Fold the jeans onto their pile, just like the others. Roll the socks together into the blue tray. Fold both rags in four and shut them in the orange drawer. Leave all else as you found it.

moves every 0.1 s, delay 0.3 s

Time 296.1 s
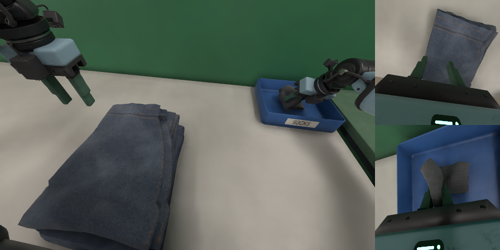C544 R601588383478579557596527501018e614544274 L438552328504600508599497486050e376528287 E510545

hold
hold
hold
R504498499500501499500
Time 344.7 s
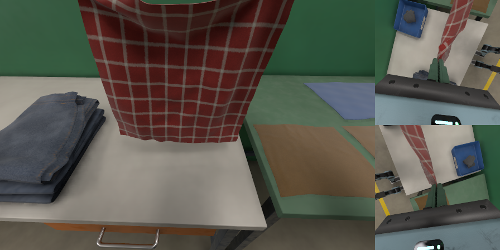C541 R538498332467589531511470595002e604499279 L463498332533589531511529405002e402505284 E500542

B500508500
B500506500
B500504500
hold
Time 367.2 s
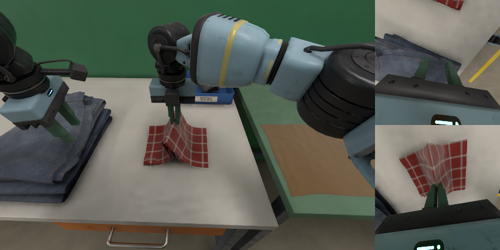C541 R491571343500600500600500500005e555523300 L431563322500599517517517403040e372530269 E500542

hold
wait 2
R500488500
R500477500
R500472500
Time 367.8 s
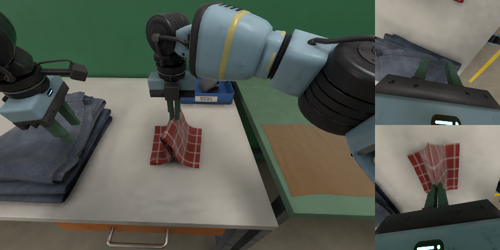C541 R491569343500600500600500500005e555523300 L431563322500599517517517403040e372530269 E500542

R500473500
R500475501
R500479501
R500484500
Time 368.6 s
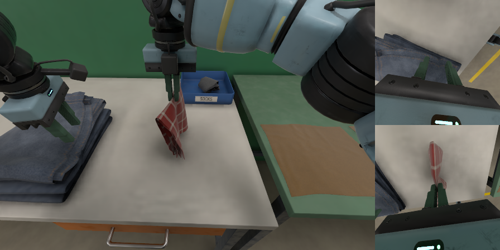C541 R491552343500600500600500500005e551514297 L431563322500599517517517403040e372530269 E500542

R516495500e517493499
R521495500
R525496500
R530496500
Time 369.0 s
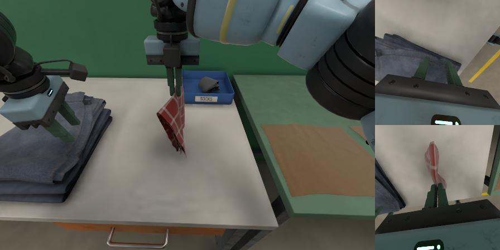C541 R494549343500600500600500500005e555512297 L431563322500599517517517403040e372530269 E500542

R534496500
R537497499
R540498499
R543498500
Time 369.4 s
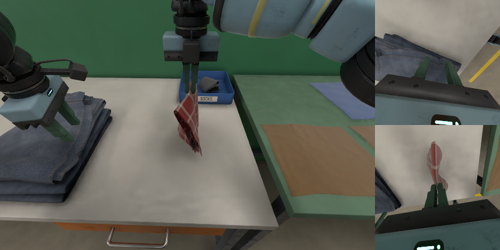C541 R506547343500600500600500500005e567510297 L431563322500599517517517403040e372530269 E500542

R546498500
R548499499
R546499499
R529500500
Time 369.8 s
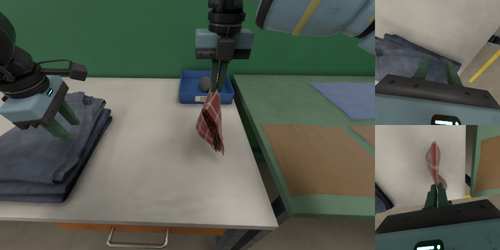C541 R523546343500600500600500500005e583511294 L431563322500599517517517403040e372530269 E500542

R510500500 L500500500
hold
hold
hold
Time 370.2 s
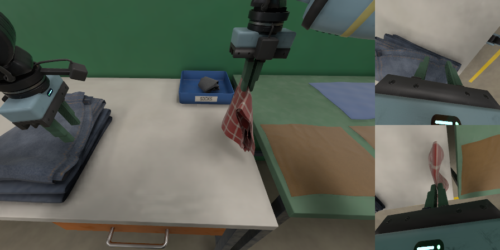C541 R539546343500600500600500500005e593512292 L431563322500599517517517403040e372530269 E500542

hold
hold
hold
hold
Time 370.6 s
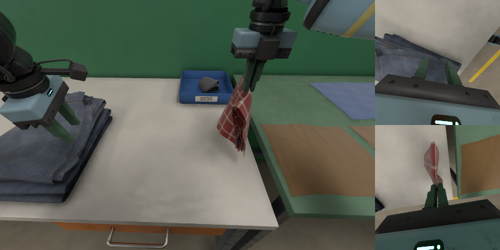C541 R539546343500600500600500500005e593512292 L431563322500599517517517403040e372530269 E500542

hold
hold
hold
hold
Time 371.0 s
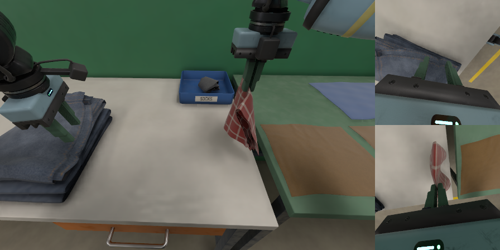C541 R539546343500600500600500500005e593512292 L431563322500599517517517403040e372530269 E500542

hold
hold
hold
B497501500
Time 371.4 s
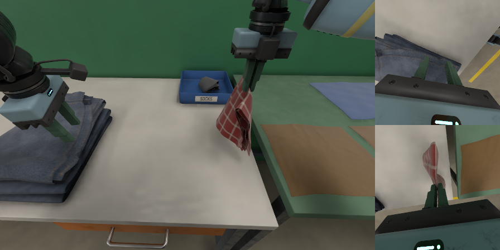C541 R539546343500600500600500500005e593512292 L431563322500599517517517403040e372530269 E500542

B490504500
R500499499 B480507500
B469511500
B460514500
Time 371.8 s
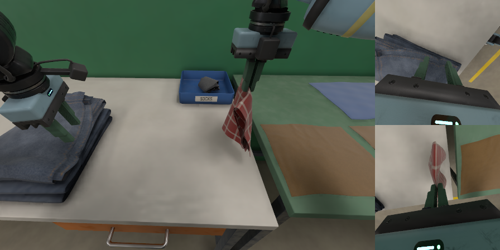C541 R539546343500600500600500500005e592512290 L431563322500599517517516403040e372530268 E500542

B453516499
B447518499
B442520500
B438522500
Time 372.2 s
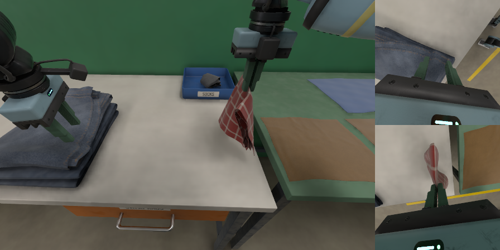C541 R539546343500600500600500500005e592512289 L431563322500599517517517403040e371530266 E500542

B436523500
B435523499
B436522499
B438521500
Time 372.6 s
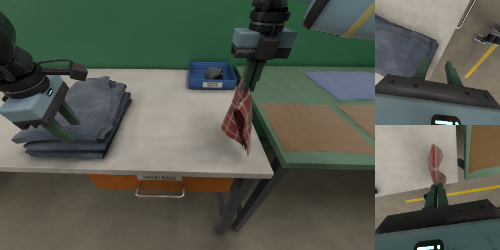C541 R539546343500600500600500500005e592512288 L431563322500599517517517403040e371530265 E500542

B442520500
B447519500
B453517499
B460514500
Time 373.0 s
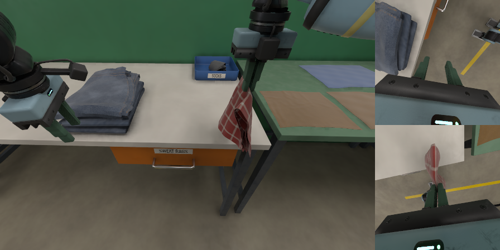C541 R539546343500600500600500500005e592512289 L431563322500599517517517403040e371530266 E500542

B469510500
B479507500
L501501502500500500500 B488504500
hold
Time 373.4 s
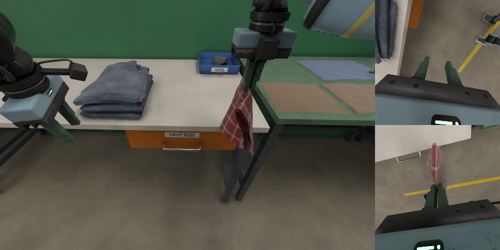C541 R539545343500600500600500500005e593512291 L431563322500599517517517403040e372530268 E500542

hold
hold
hold
hold
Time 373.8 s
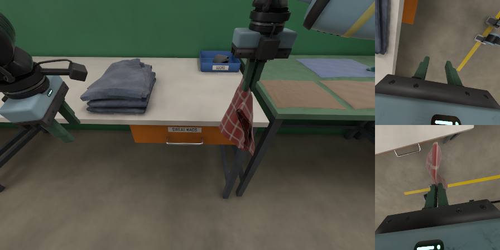C541 R539546343500600500600500500005e593512292 L431563322500598517517517403040e372530269 E500542

hold
hold
hold
hold
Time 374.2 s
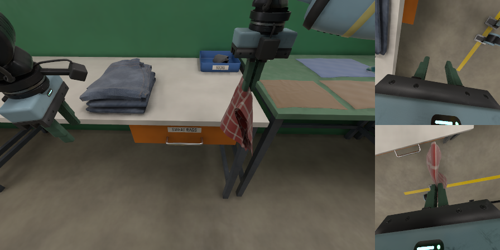C541 R539546343500600500600500500005e593512292 L431563322500599517517517403040e372530269 E500542

hold
hold
hold
hold
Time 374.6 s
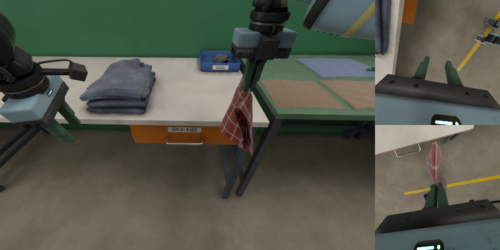C541 R539546343500600500600500500005e593512292 L431563322500599517517517403040e372530269 E500542

hold
hold
L516511501503501500503
L531521503507502501500
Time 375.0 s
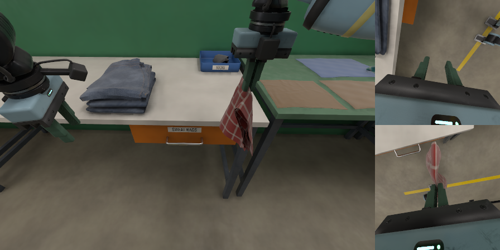C541 R539546343500600500600500500005e593512292 L431563322500599517517517403040e372530269 E500542

L537526504508503501495
L536525504508503501500
L535525505508503501500
L534524506508503501500e518505519
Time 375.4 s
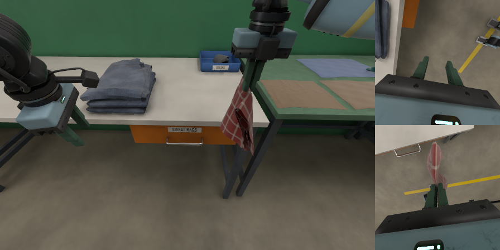C541 R539546343500600500600500500005e593512292 L440569323499597523515523404043e376533274 E500542

L532524506508503500500
L531523507508503500500
L530524507508503501503
L528524508508503501500
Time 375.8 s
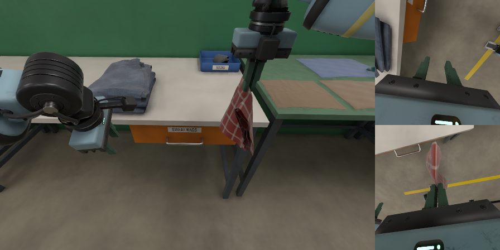C541 R539546343500600500600500500005e593512292 L454579325499594534510534407038e384536282 E500542

L526524508508503501500
L525523509508503500495
L524523511508503500500
L522523512509502500500
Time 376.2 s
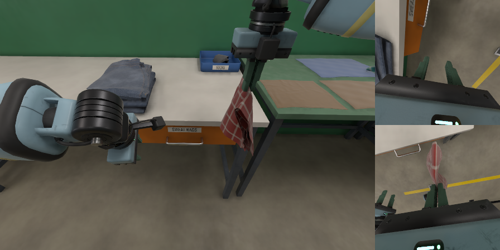C541 R539546343500600500600500500005e593512292 L467590329499589545506545411041e393541290 E500542

L521523515509501500500
L521522518509501500500
L520522520509501501500
L519522522509501501500e521513507
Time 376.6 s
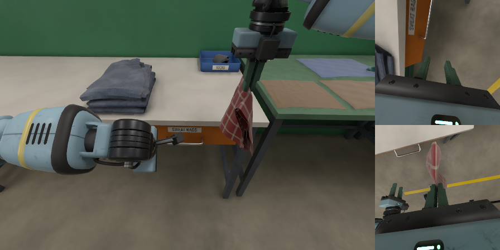C541 R539546343500600500600500500005e593512292 L477600334500583556503556417036e402548294 E500542

L519522525509501500500e522513506
L518522527509501500500e521514505
L516522528509502500500
L515521530509502500500
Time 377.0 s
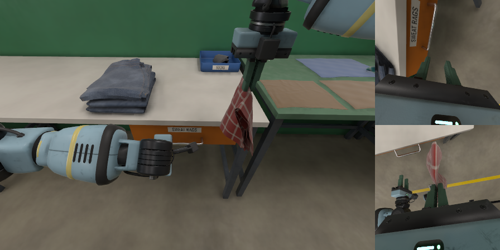C541 R539546343500600500600500500005e593512292 L485609343500575566501566425036e412555298 E500542

L513521532508501500500
L511520530508501500500
L506512519
L502504506502500500500
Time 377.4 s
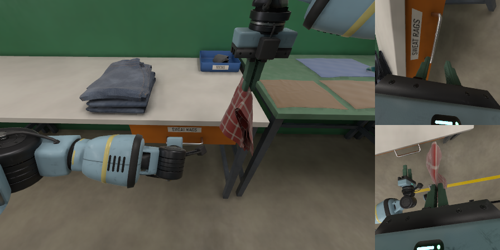C541 R539545343500600500600500500005e593512292 L492619356501566575499575434036e421561299 E500542

hold
hold
hold
hold
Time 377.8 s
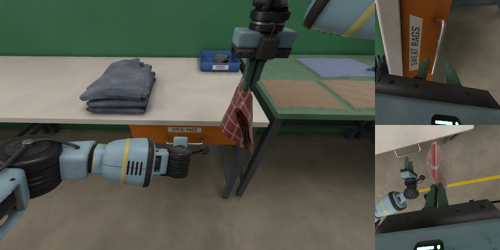C541 R539545343500600500600500500005e593512292 L495623362501561579499579439036e425564299 E500542

hold
hold
hold
L500507510
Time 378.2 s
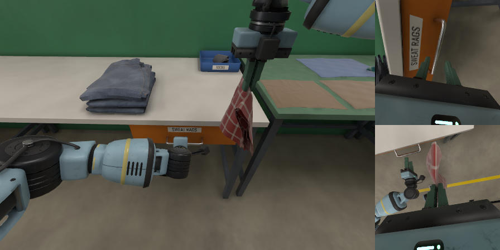C541 R539545343500600500600500500005e593512292 L494623362501561579499579439036e424564299 E500542

L500513519
L501515521
L501513518
L500509513
L500506508
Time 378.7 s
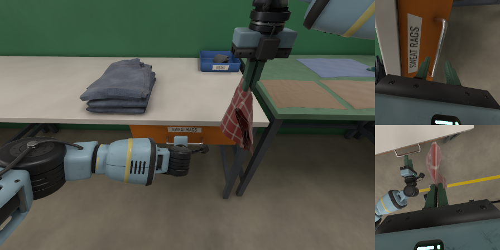C541 R539545343500600500600500500005e593512292 L494627367501562579499579438036e428566298 E500542

L500503504
hold
hold
L500500500500500500493
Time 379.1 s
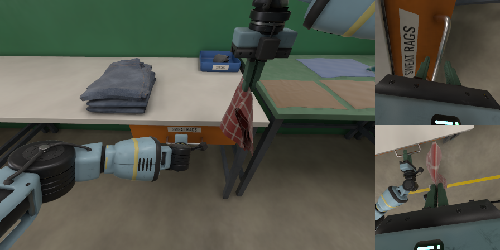C541 R539545343500600500600500500005e593512292 L495630372501562579499579438036e430568298 E500542

hold
hold
L500499500500500500495
hold
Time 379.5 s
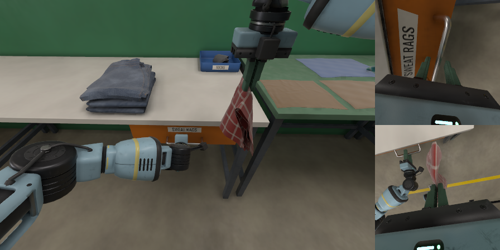C541 R539545343500600500600500500005e593512292 L495630372501562579499579438029e430568298 E500542

hold
L500500500500500500493
hold
L500500500500500500495
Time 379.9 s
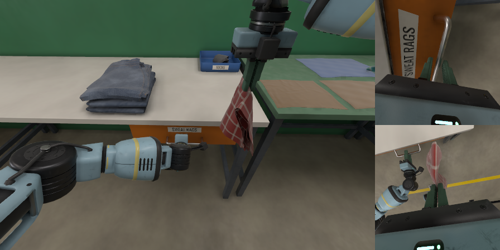C541 R539545343500600500600500500005e593512292 L495630372501562579499579438024e430568298 E500542

hold
L500501500500500500496
hold
L500500500500500500496
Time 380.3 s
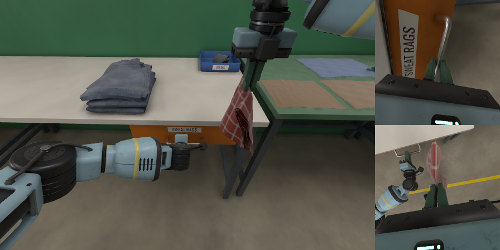C541 R539545343500600500600500500005e593512292 L495630372501562579499579438012e430568298 E500542

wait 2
L500500496
L500500491
L500500487
L500500486
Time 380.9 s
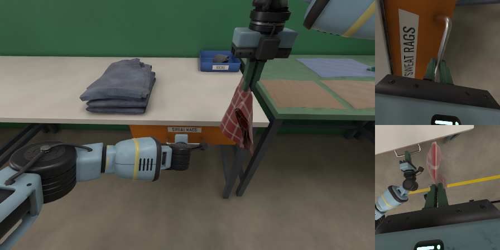C541 R539546343500600500600500500005e593512292 L495630372501561579500579439012e430568298 E500542

L500500485
L500500483e495497500
L500500481
L500500479
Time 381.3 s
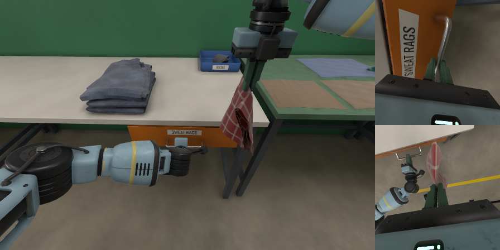C541 R539546343500600500600500500005e593512292 L495630366501561579500579439012e427568298 E500542

L500500478
L500500476
L499500474e496497500
L499500473e498492502
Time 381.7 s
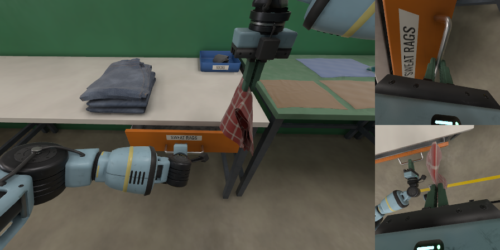C541 R539546343500600500600500500005e593512292 L494630358501561579500579439012e425569297 E500542

L500500471e500490503
L500500470e501491503
L500500467e503492503
L500500466e505491504
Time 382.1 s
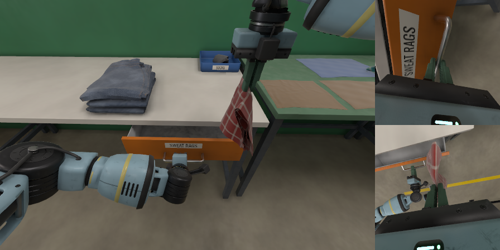C541 R539546343500600500600500500005e593512292 L494631346501561579500579439012e423567298 E500542

L500500464e507494503
L500500462e508495503
L500500460e510498502
L500499461e511499502
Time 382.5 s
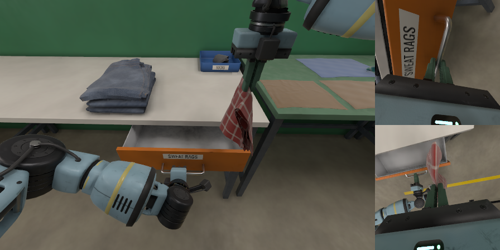C541 R539546343500600500600500500005e593512292 L494630332501561579500579439012e425563299 E500542

L500499475e508499501
L501499491
hold
hold
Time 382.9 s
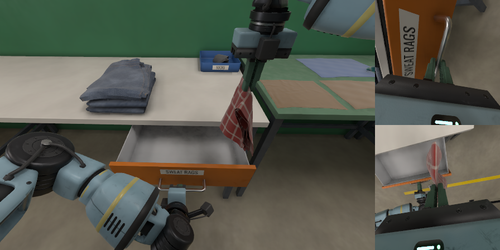C541 R539546343500600500600500500005e593512292 L493631317501561579500579439012e429563299 E500542

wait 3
L501499495499501500500
L501500489498501500500
L501500484
L501500483497500500500
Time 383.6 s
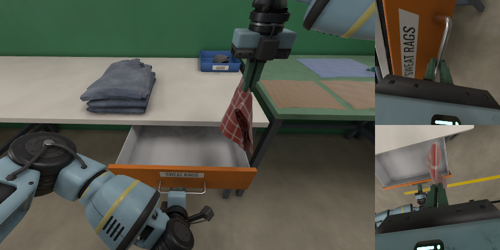C541 R539546343500600500600500500005e593512292 L493631317501562579499579438012e429563299 E500542

L501500484
L501500485497501500500
L501500484497501500500e506497502
L501500484496500500500e508494503
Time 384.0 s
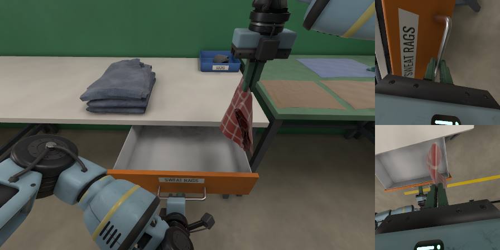C541 R539546343500600500600500500005e593512292 L493631311501564577500577436012e430565299 E500542

L501500484497500501500e510496502
L501500485497501501500e508496502
L501500490e505497501
Le502499500
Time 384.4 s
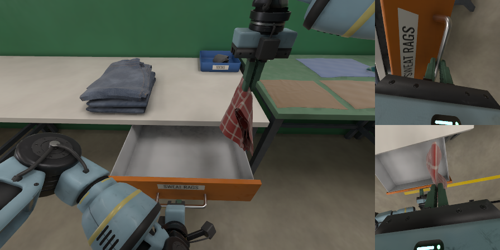C541 R539546343500600500600500500005e593512292 L493631305501567574500574433012e432564300 E500542

hold
hold
hold
hold
L501500499500500500514
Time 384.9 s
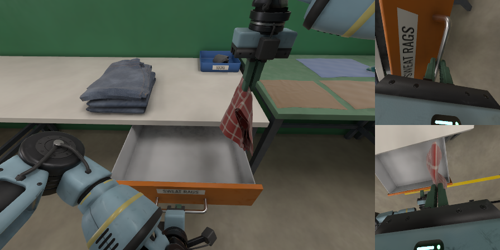C541 R539546343500600500600500500005e593512292 L493631302501568573499573432012e433563300 E500542

L501500499500500500506
L501500499500501501516
L500500500
R499500500 L500500500499500500500
hold
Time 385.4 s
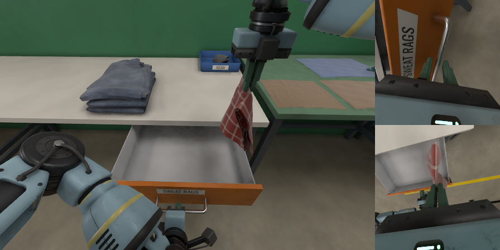C541 R539546343500600500600500500005e593512292 L493631302501568574499574432019e434563300 E500542

hold
L500497495498500500500
R499500500 L499493488495500500500
L499489485493500500500e502487503
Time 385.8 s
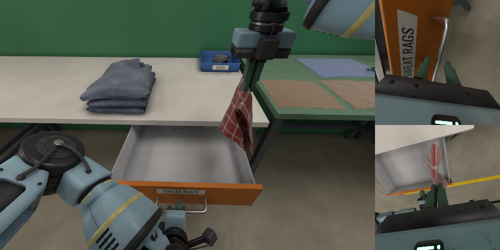C541 R538546343500600500600500500005e593512292 L493631302501568573499573432036e433563300 E500542

R498500500 L499486485493500500500e506479505
R498500500 L500485489492500500500e500479504
R498499500 L499486494489499500504
R498499500 L497486498488498501500
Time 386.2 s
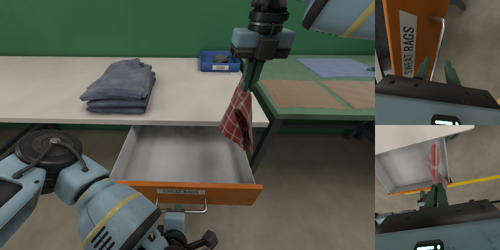C541 R538546343500600500600500500005e592512292 L493627297502574568499568426036e434558301 E500542

R497500500 L495486500488498500500
R497500500 L495485501488498500500
R497500500 L494484500487499500500
R495501500500500501500 L493484501487499500500
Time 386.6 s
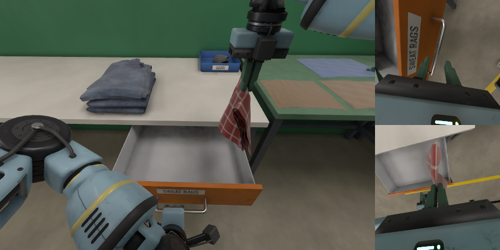C541 R537546343500600500600500500005e592512292 L493621295500583556500556417036e428552302 E500542

R491502499500500502500 L492483501488498500500
R486503499500501503500 L492482502488498500500
R482504498500501504500 L491482502488499500500
R477506498500501504500 L488481503490499500500
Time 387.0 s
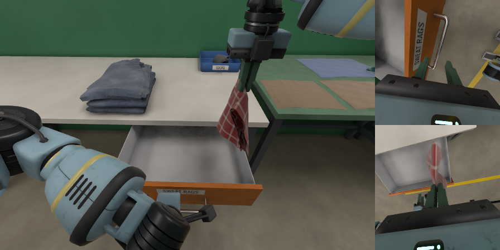C541 R535546343499600500600501500005e591512293 L490614295500592539502539408040e419546300 E500542

R473508497500500503500 L485480505493498499500
R471509497500500503500 L480478508494498499500e473484489
R469509497500500503500 L474477510494498500500
R469509497500501504500 L470476512495498500500
